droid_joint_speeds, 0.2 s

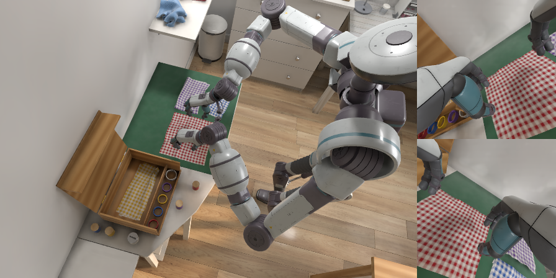R joints 95 41 -108 117 30 -68 93, 636 -70 91, 1 2 -100, 100 3 1, 50, tips 21 23 153, 30 93 154, 6 93 154. L joints 36 29 -34 119 10 -88 44, 628 122 92, 2 -1 -100, -100 -5 -2, 50, tips 21 -23 153, 30 -93 155, 6 -93 154. Torso joints 521. Base. Camera 440 741 1328, 7 -49 -87, -95 -29 9

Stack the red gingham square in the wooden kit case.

[0.05, -0.02, -0.02, -0.06, 0.11, 0.04, -0.04, 0.59, 0.000, 0.000, 0.000, 0.000, 0.000, 0.000, 0.000, 0.000, 0.000, 0.05, -0.02, 0.02, -0.05, 0.07, -0.03, -0.03, 0.58, 0.000, 0.000, 0.000, 0.000, 0.000, 0.000, 0.000, 0.000, 0.000, -0.003, 0.000, 0.000, 0.00]
